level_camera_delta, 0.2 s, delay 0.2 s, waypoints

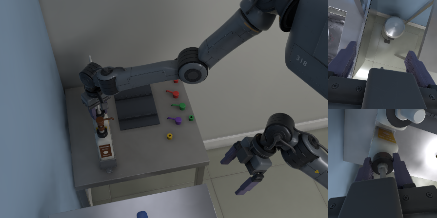R -245 1270 998, 0 100 -1, 77 1 63, 39. L 202 1059 603, -47 87 -16, -31 0 95, 94. Base. Camera 2243, 0 78 62, 100 0 0

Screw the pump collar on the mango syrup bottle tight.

R500499500500609500492 L500500500 B500500500
